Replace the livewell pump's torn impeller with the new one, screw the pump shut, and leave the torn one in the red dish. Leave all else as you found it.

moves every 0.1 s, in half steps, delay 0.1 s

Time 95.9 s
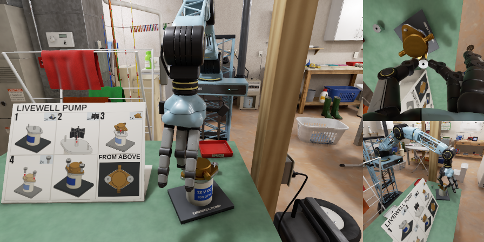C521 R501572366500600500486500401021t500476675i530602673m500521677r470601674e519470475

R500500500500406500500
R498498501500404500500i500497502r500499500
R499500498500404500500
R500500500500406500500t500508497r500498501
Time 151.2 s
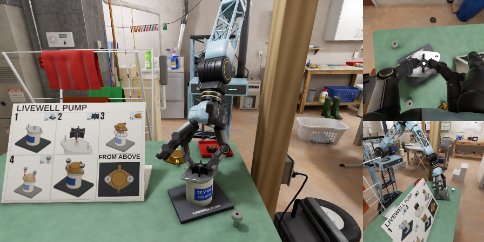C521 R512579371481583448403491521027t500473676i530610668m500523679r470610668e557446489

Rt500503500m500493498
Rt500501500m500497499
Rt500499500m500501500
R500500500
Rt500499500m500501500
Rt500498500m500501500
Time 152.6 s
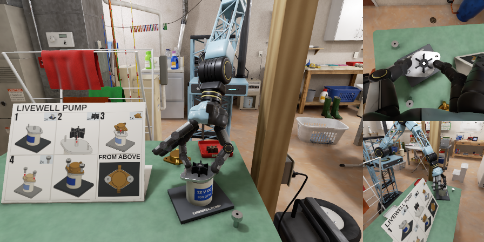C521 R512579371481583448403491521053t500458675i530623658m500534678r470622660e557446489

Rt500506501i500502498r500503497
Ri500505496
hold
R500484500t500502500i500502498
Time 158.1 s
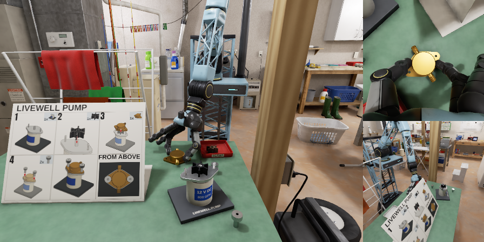C521 R495603427465582456416493554056t500459676i530624657m500539678r470624657e542438496

Rt500514497i500492506m500477494r500492506
Rt500516497i500492506m500475494r500492506
R500494500i500492506r500492506
R500488500i500492505r500492505
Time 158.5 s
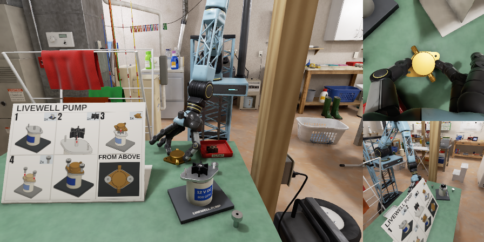C521 R495603427465583456416493554054t500460676i530613666m500537678r470613666e542438496

R500476500i500492505r500492505
R501466502t500516496i500492505r500492505
R501460502i500492505r500492505
R501460502i500492504r500492504
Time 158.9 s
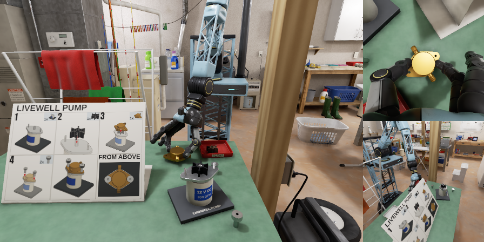C521 R495598427465582456416493554054t500460676i530604672m500537678r470605671e543436498

R499474503r500492504
R500488500i500496502r500494503
Ri500496502
hold
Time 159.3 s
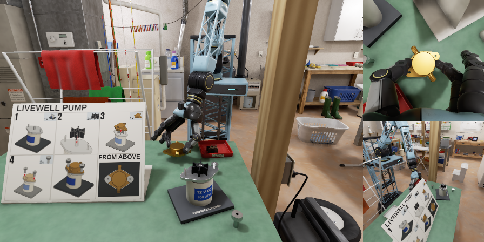C521 R495594427465582456416493554054t500460676i530597675m500537678r470596676e545433502

R501494502
R501474502498498501500
R501448502
R499418503500496500500
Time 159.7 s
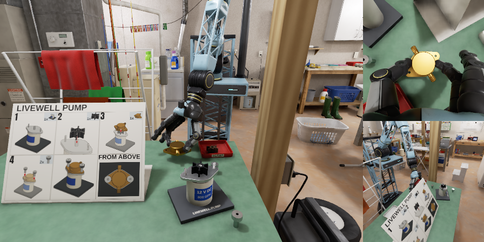C521 R495591426465582455416493554054t500460676i530595677m500537678r470595676e546432503

R501398502500494500500
R500392500501494502500
R500392500501494502500
R503394494500494500500
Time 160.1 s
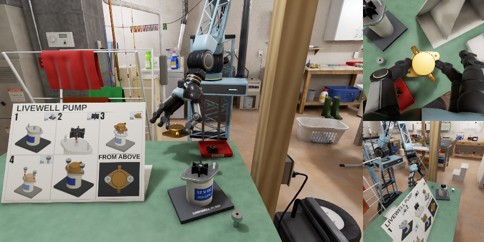C521 R495569427467582454414493550053t500460676i530595677m500537678r470595676e555420520

R503394489500494500500e540470563
R505400476500492500500e536480548
R510404460501492502500e535488533
R517418440500492500500e532500512
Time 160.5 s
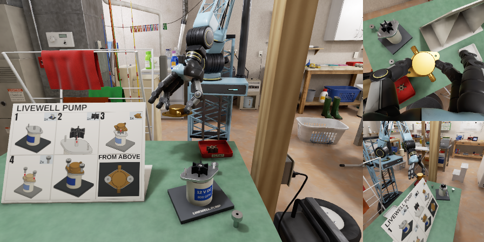C521 R496549422470582452411493545053t500461676i530595677m500537678r470595676e562415531

R522432425499492503500
R525454410498492501500
R532468397500492500500
R530482394500492500500
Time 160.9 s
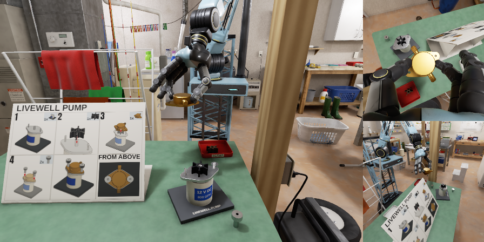C521 R501538405472582451409493540053t500461676i530595677m500537678r470595676e567419525

R533492392498492501500
R532500393498492501500
R532506393498492501500
R527528405497492499500
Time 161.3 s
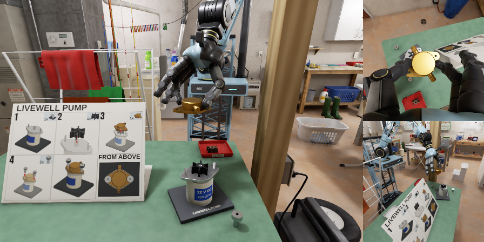C521 R507538385474583450407492536053t500461676i530595677m500537678r470595676e570426514

R521554424497492499500
R512580452497490499500
R505598476497490499500
R500600496
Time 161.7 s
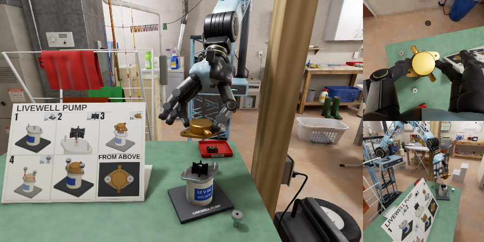C521 R512551371477583448405493530053t500461676i530594677m500537678r470595676e569436501

R499588503498494501500
R500568504
R497548504
R497526504
